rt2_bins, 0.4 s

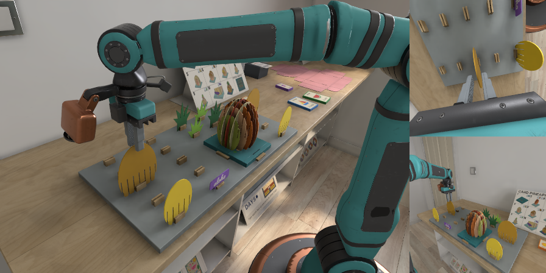R 424 493 167, 0 0 -100, -95 -32 0, 20. Camera -91 628 520, 71 -46 -53, -51 -86 6

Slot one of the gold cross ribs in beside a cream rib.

0 128 128 128 129 128 128 255
